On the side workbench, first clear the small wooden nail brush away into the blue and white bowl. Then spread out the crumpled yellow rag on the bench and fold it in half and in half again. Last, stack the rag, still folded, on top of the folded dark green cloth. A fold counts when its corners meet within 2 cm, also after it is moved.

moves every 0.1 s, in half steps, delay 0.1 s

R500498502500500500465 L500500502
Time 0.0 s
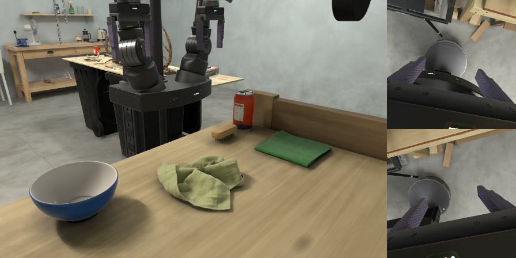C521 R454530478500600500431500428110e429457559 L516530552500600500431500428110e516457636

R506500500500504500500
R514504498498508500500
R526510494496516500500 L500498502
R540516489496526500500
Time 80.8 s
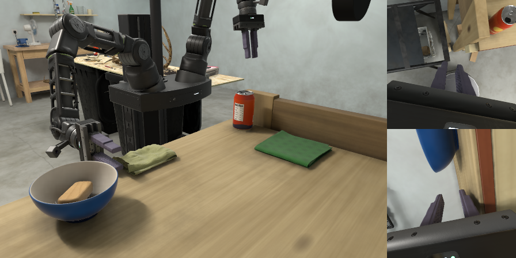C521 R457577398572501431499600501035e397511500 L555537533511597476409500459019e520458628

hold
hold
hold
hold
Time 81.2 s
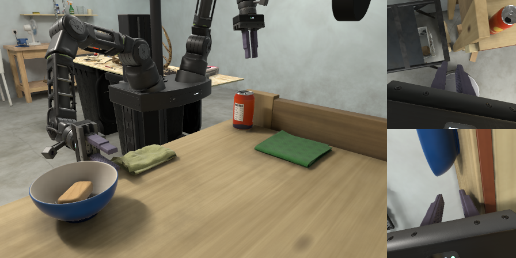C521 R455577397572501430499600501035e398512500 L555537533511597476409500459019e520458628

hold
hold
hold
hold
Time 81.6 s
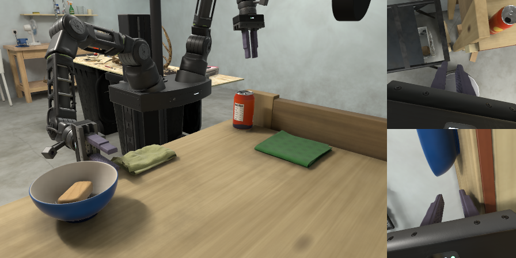C521 R455577397572501430499600501035e397512500 L555537533511597476409500459019e520458628

R500496504500500504491
R502496504498500512500
R504494506498500522500
R506492506500502528500
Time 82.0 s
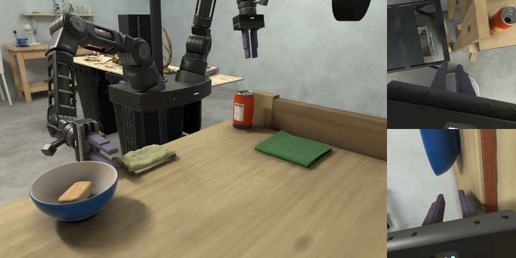C521 R456576397572505430493600500027e398510500 L555537533511597476409500459019e520458628

R508492506501502532500
R508492506499502534500
R506492506499502536500
R506492508501500536500
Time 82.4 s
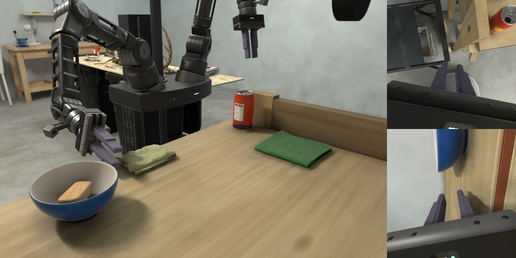C521 R457575398567522429468595500026e402499503 L555537533511597476409500459019e520458628

R506492508501502536500
R504490508499502536500
R504490506499502536500
R504492506499502534500
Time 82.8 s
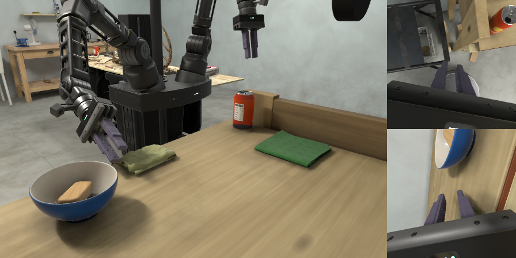C521 R458574399557539428444583500026e407489507 L555537533511597476409500459019e520458628

R506494506501502534500
R504496506501502536500
R504500506499502536500
R504502504499502536500
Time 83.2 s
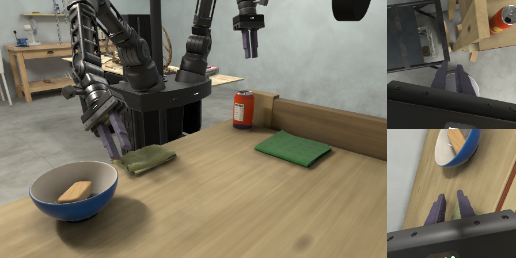C521 R459573400544553427424564501026e412482511 L555537533511597476409500459019e520458628

R506504504501502536500
R506502506501502534500
R506502506499502532500
R504502504499502532500
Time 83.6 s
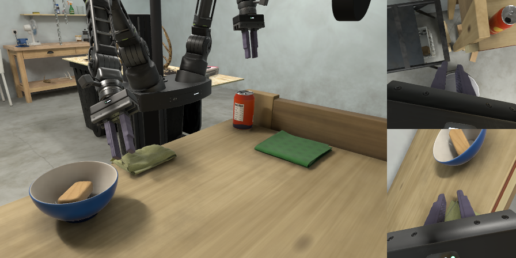C521 R461575400528562427409543502026e423477512 L555537533511597476409500459019e520458628

R504500502499502534500e588488508
R502498502499502534500
R502498502499502534500
R504496502499502532500
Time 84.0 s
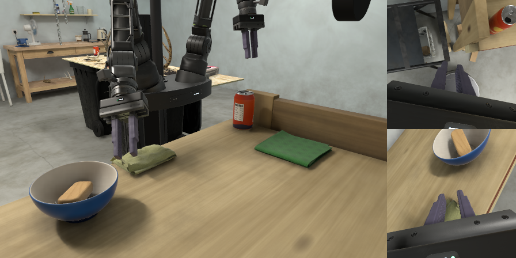C521 R461576401511567426402519502026e442474514 L555537533511597476409500459019e520458628

R504496502498502528500
R502496500498502520500
R500496500498502512500
hold
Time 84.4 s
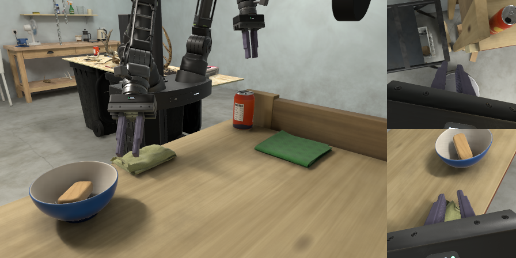C521 R462575401499567426400501503026e461476517 L555537533511597476409500459019e520458628

hold
hold
R502500502
R502508502
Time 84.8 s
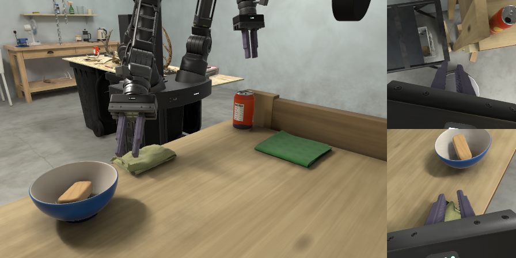C521 R462575401497567426400500503026e464477518 L555537533511597476409500459019e520458628

R500516502
R498524502
R498528502
R500522502
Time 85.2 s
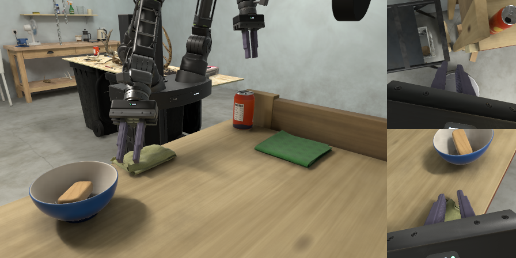C521 R462580400497567426400500503026e465479516 L555537533511597476409500459019e520458628

R500512502
R500506502
hold
hold
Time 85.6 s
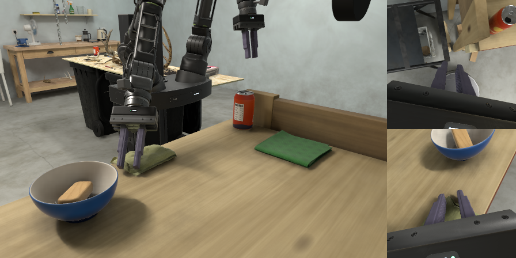C521 R462583400497567426400500503026e465481514 L555537533511597476409500459019e520458628

hold
R500496504500500500474
hold
R500498502
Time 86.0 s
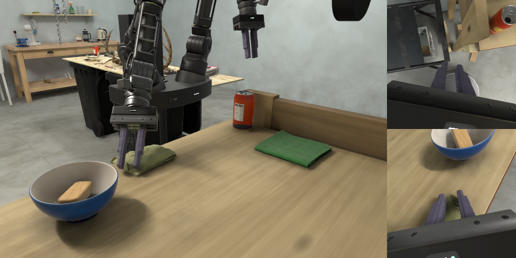C521 R462583400497567426400500503026e465481514 L555537533511597476409500459019e520458628

hold
hold
hold
hold
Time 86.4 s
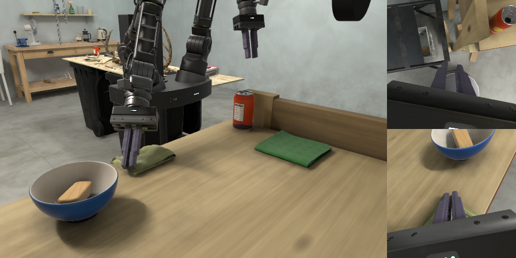C521 R462583400497567426400500503003e465481514 L555537533511597476409500459019e520458628

hold
hold
hold
R502494500
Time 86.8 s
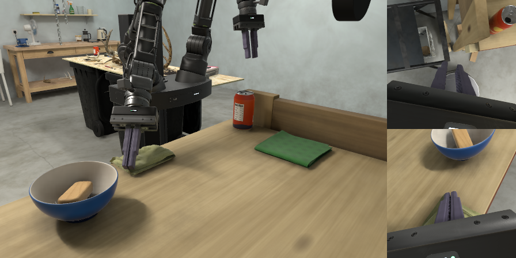C521 R462583400497567426400500503002e465481514 L555537533511597476409500459019e520458628

R506490496
R510490492
R514490488
R514496488
